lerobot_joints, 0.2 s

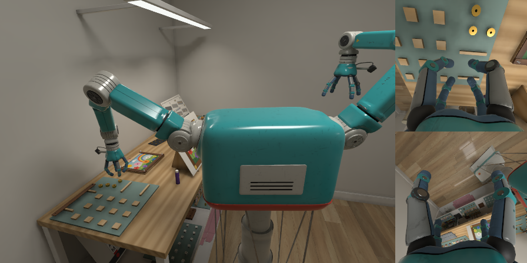R joints 18 146 1 107 -31 93 105, 278 -395 465, 0 0 -100, 0 100 0, 126, tips 0 -73 123, 72 0 123, 0 72 123, -72 0 123. L joints 9 129 -62 109 -51 39 12, 193 638 127, -1 -1 -100, 81 58 -1, 39, tips 0 26 123, 27 0 123, 0 -26 123, -26 0 123. Torso joints 521. Base. Camera -672 179 654, 93 6 -35, 5 -100 -4
{"right_j1.pos": 17.6, "right_j2.pos": 146.1, "right_j3.pos": 1.1, "right_j4.pos": 106.6, "right_j5.pos": -31.2, "right_j6.pos": 92.8, "right_j7.pos": 105.3, "right_grip.pos": 100, "right_thumb_x.pos": 0.0, "right_thumb_y.pos": -72.6, "right_thumb_z.pos": 123.2, "right_index_x.pos": 72.4, "right_index_y.pos": 0.0, "right_index_z.pos": 123.3, "right_middle_x.pos": 0.0, "right_middle_y.pos": 72.4, "right_middle_z.pos": 123.3, "right_ring_x.pos": -72.4, "right_ring_y.pos": 0.0, "right_ring_z.pos": 123.3, "left_j1.pos": 9.1, "left_j2.pos": 128.6, "left_j3.pos": -62.2, "left_j4.pos": 108.8, "left_j5.pos": -51.1, "left_j6.pos": 39.1, "left_j7.pos": 12.1, "left_grip.pos": 31, "left_thumb_x.pos": 0.0, "left_thumb_y.pos": 26.4, "left_thumb_z.pos": 123.4, "left_index_x.pos": 26.5, "left_index_y.pos": 0.0, "left_index_z.pos": 123.1, "left_middle_x.pos": 0.0, "left_middle_y.pos": -26.3, "left_middle_z.pos": 123.2, "left_ring_x.pos": -26.4, "left_ring_y.pos": 0.0, "left_ring_z.pos": 123.2, "t1.pos": 521.5, "forward.pos": 0.0, "left.pos": 0.0, "turn_left.pos": 0.0}

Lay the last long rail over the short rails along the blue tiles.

{"right_j1.pos": 17.7, "right_j2.pos": 146.1, "right_j3.pos": 1.0, "right_j4.pos": 106.7, "right_j5.pos": -31.2, "right_j6.pos": 92.8, "right_j7.pos": 105.3, "right_grip.pos": 100, "right_thumb_x.pos": 0.0, "right_thumb_y.pos": -72.5, "right_thumb_z.pos": 123.2, "right_index_x.pos": 72.3, "right_index_y.pos": 0.0, "right_index_z.pos": 123.3, "right_middle_x.pos": 0.0, "right_middle_y.pos": 72.3, "right_middle_z.pos": 123.3, "right_ring_x.pos": -72.3, "right_ring_y.pos": 0.0, "right_ring_z.pos": 123.3, "left_j1.pos": 8.8, "left_j2.pos": 128.0, "left_j3.pos": -63.3, "left_j4.pos": 105.9, "left_j5.pos": -48.3, "left_j6.pos": 39.7, "left_j7.pos": 14.2, "left_grip.pos": 31, "left_thumb_x.pos": 0.0, "left_thumb_y.pos": 26.4, "left_thumb_z.pos": 123.4, "left_index_x.pos": 26.6, "left_index_y.pos": 0.0, "left_index_z.pos": 123.0, "left_middle_x.pos": 0.0, "left_middle_y.pos": -26.7, "left_middle_z.pos": 123.6, "left_ring_x.pos": -27.1, "left_ring_y.pos": 0.0, "left_ring_z.pos": 123.2, "t1.pos": 521.5, "forward.pos": 0.3, "left.pos": 0.0, "turn_left.pos": 0.0}
